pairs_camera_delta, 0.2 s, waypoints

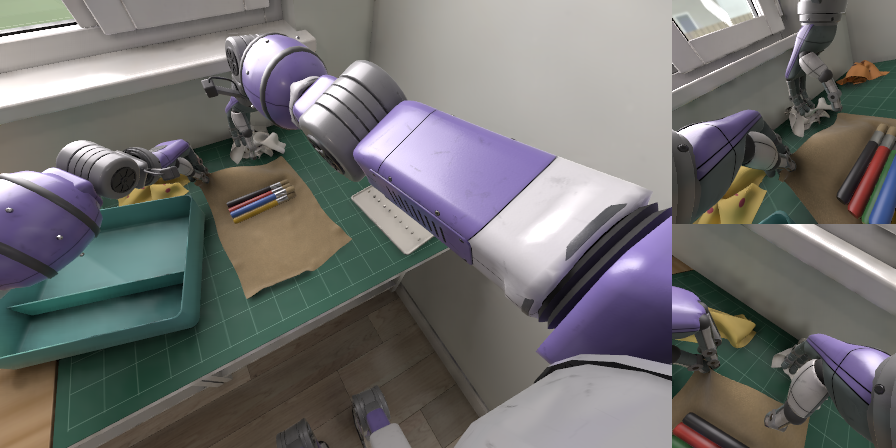R -220 -187 624, -2 76 66, -58 -54 61, 68, tips 15 5 125, 21 88 125, 4 88 125, -13 88 121. L -309 -110 591, 15 35 92, 9 93 -36, 0, tips 20 -42 126, 22 -54 127, 6 -41 122, -13 -47 122. Base. Head -23 56. Camera 500, 0 -55 -83

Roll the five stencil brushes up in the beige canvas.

R: position x=-2 y=+17 z=+5 rotation rx=+0.2 ry=-0.3 rz=-1.3 grip=-22 thumb thumb_x=+0 thumb_y=+11 thumb_z=+0 index index_x=+0 index_y=-12 index_z=+0 middle middle_x=+0 middle_y=-12 middle_z=+0 ring ring_x=+0 ring_y=-12 ring_z=+0 | L: position x=+0 y=+0 z=+0 thumb thumb_x=+0 thumb_y=-40 thumb_z=-20 index index_x=-3 index_y=+26 index_z=-12 middle middle_x=+0 middle_y=+3 middle_z=-2 | base forward=+0 left=+0 turn_left=+0.0
